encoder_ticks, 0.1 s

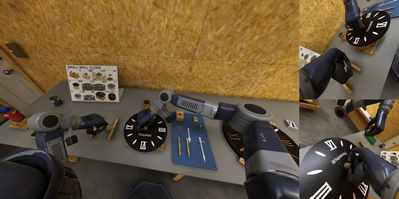R joints 14 80 -94 79 113 -61 -59, 405 82 108, -1 2 -100, -42 91 2, 8, tips 10 31 106, 26 63 108, 6 45 70, -10 42 62, -22 41 56. L joints 87 24 -46 126 60 -113 -36, 331 303 144, 0 0 -100, -82 57 0, 0, tips 17 -40 106, 20 -51 108, 6 -44 68, -10 -41 60, -22 -40 55. Torso joints 650. Base. Camera 114 13 635, 70 10 -70, 15 -99 0
2205,2960,978,2947,3336,1353,1375,8,10,31,106,26,63,108,6,45,70,-10,42,62,-22,41,56,3035,2323,1522,3477,2735,764,1640,0,17,-40,106,20,-51,108,6,-44,68,-10,-41,60,-22,-40,55,650,0,0,2048

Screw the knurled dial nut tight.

2205,2960,978,2947,3336,1353,1376,2,7,36,106,27,57,107,6,45,69,-10,42,62,-22,41,57,3036,2323,1522,3477,2735,763,1639,1,18,-42,105,20,-48,107,6,-44,68,-10,-41,59,-21,-40,55,650,0,0,2048
